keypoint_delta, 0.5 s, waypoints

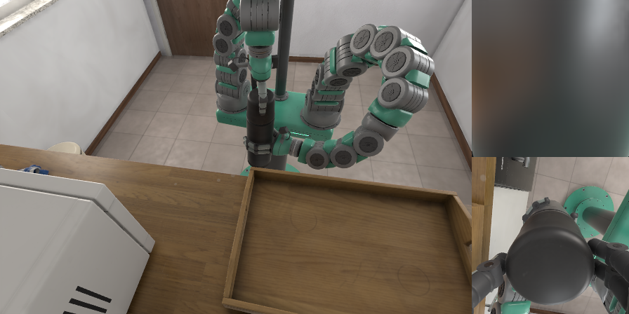R 38 481 601, 0 100 1, -7 0 100, 77, tips 0 -49 145, 12 45 147, -12 46 146. L 7 650 618, -90 0 43, 43 -1 90, 53, tips 0 38 144, 12 -31 145, -12 -32 145. Camera 663, -6 78 62, 100 7 0

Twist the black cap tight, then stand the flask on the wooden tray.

R500499500509501497492500504t500497500i500503500m500502500 L501497501490503483505503509t500469492i500522496m500523494
